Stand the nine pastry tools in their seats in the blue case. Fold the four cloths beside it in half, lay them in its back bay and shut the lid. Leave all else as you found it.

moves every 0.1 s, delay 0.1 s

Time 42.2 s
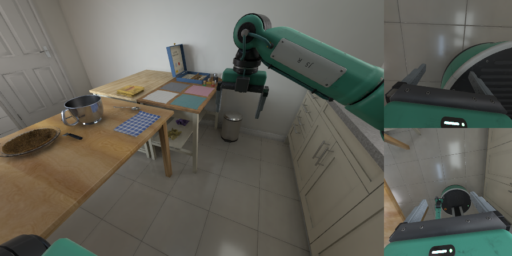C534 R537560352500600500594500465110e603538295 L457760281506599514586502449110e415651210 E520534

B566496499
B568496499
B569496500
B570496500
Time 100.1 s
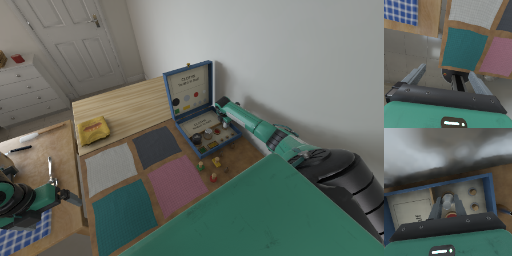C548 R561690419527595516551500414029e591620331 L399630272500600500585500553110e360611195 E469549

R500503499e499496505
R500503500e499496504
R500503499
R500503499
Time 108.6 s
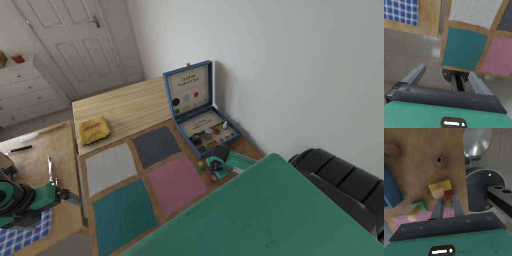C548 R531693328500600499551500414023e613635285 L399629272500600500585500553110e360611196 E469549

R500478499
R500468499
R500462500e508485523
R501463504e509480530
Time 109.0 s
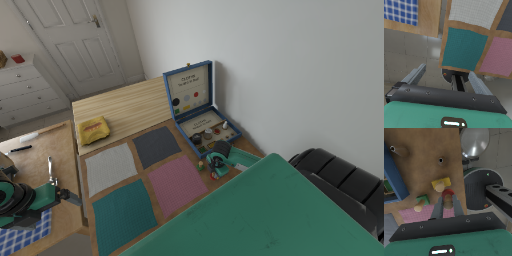C548 R530680328500600500551500414023e615631290 L399630272500600500585500553110e360611196 E469549

R503469511e508478532
R504481522e504483527
R506492532e500490520
R507497538e497495516
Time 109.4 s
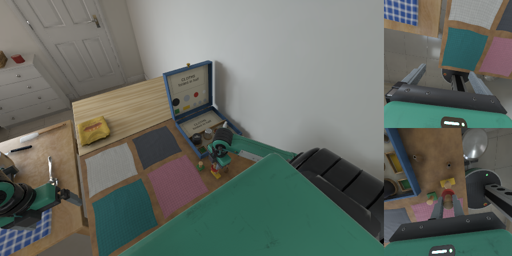C548 R532672338500600499551500414023e617624301 L399630272500600500585500553110e360611196 E469549

R508499540e495496515
R508499541e494496515
R508499541e492497515
R507499540501499500500e491498516
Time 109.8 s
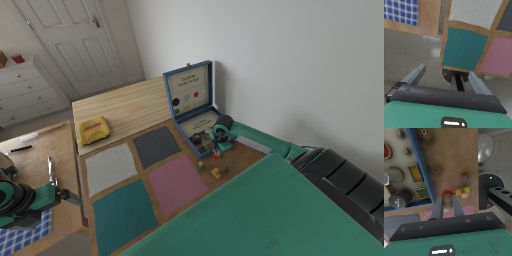C548 R535671354500600499551499414023e616622306 L399629272500600500585500553110e360611196 E469549

R507499540e490498516
R508499540
R508499541
R508499541
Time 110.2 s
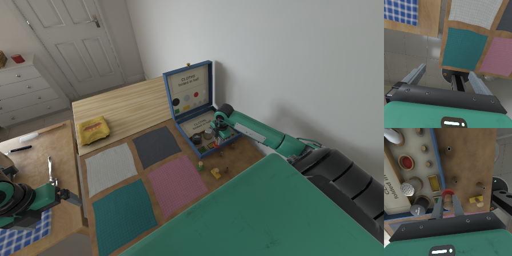C548 R539672374500600499552500415023e611620315 L399630272500600500585500553110e360611196 E469549

R507499540
R507499540e482500517
R507499540e481500517
R507499540e480498519
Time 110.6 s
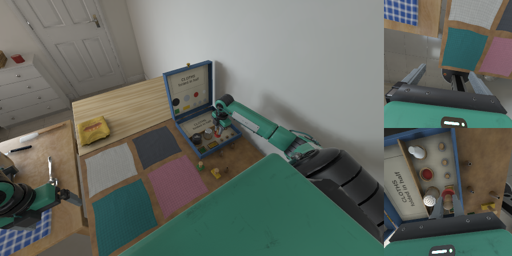C548 R542672390500600499552500415023e606620321 L399630272500600500585500553110e360611195 E469549

R507499539e480497519
R506504535
R505510528
R504518516
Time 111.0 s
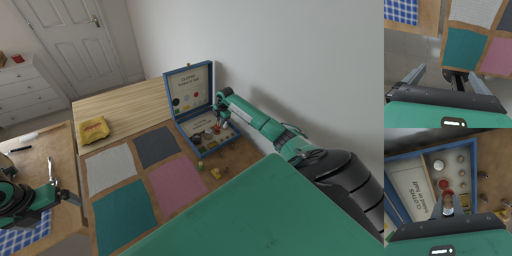C548 R545674408500600499552500415023e595618330 L399629272500600500585500553110e360611195 E469549

R502525506
R500524501
R500517499
R500508498
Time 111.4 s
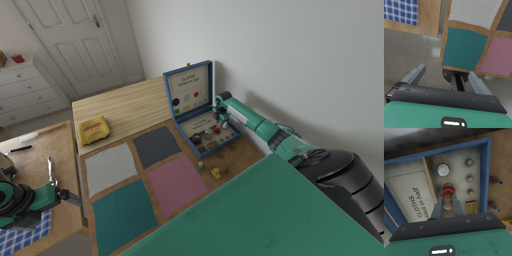C548 R545684410500600500552500415023e592620330 L399629272500600500585500553110e360611195 E469549

hold
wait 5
R499498499
hold
hold
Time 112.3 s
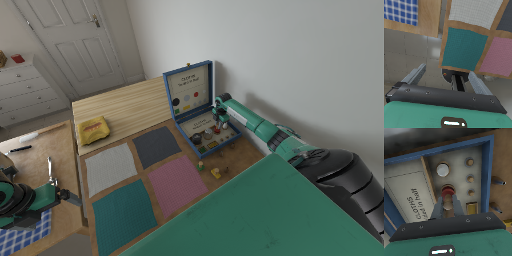C548 R545685410500600500552500415023e592620330 L399629272500600500585500553110e360611195 E469549

hold
R501500499
R501502499
R501504499
R500504500
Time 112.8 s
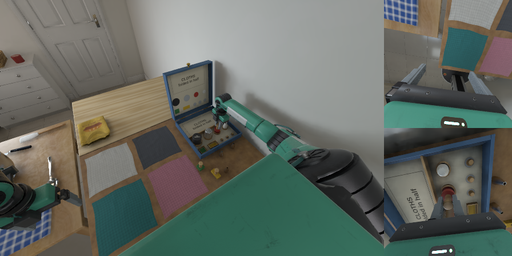C548 R545686410500600500552500415023e592621330 L399629272500600500585500553110e360611195 E469549

R500504500
R501504499
R501504498
R500504499e494505499
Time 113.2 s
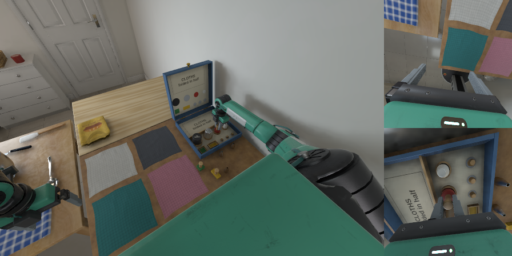C548 R545688410500600500552500415023e591621330 L399629272500600500585500553110e360611195 E469549

R500504499
R500504499
R500504499
R500504499
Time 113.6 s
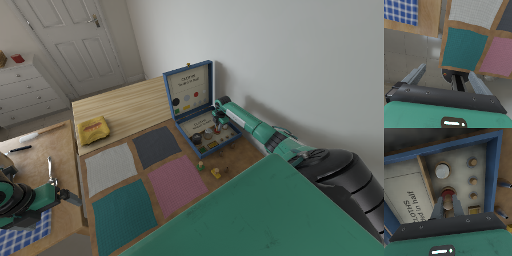C548 R545690410500600500552500415023e590622329 L399629272500600500585500553110e360611195 E469549

R500499499
hold
hold
hold
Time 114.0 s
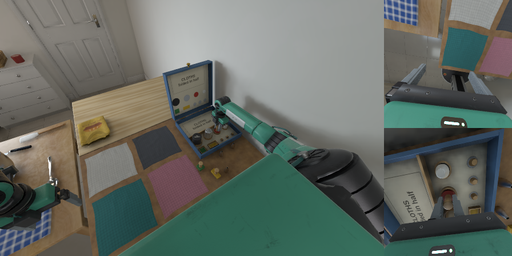C548 R545691410500600500552500415023e590622329 L399629272500600500585500553110e360611195 E469549

hold
hold
R500499499500500500512
hold
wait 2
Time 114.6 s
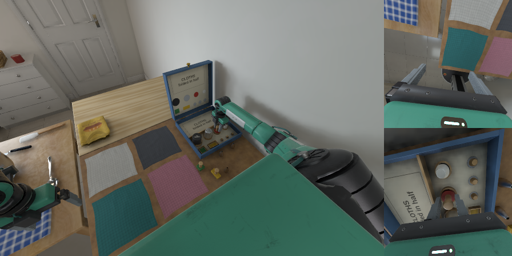C548 R545691410500600500552500415035e590622329 L399629272500600500585500553110e360611195 E469549

R500488498
R500477498
R501467498500501500500
R501463496500502500503
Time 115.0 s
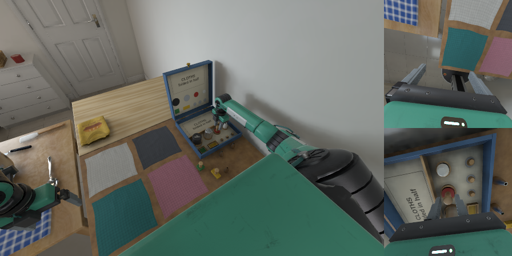C548 R545684410500600500552500414035e592621330 L399629272500600500585500553110e360611195 E469549

R499471489500505500500
R498483482500510500500e507503493
R497492477500513500500
R497497474500514500500
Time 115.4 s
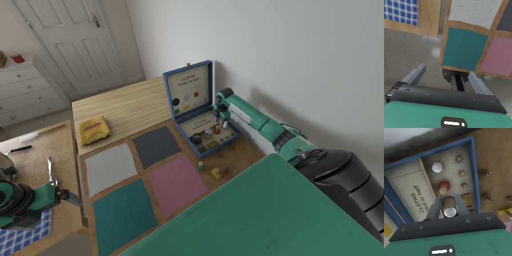C548 R544674403500600500540500408038e598620327 L399629272500600500585500553110e360611195 E469549

R497499472500515500500
R497500472499516500500
R497500473499515500500
R497500473500515500500e505510484
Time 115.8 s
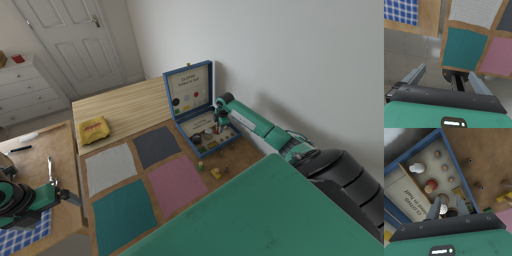C548 R543674393500600500520500402038e602622322 L399629272500600500585500553110e360611196 E469549

R497500472500515500500e504511483
R497500472500515500503e504510484
R496499473500515500500e503509485
R497499473500515500500
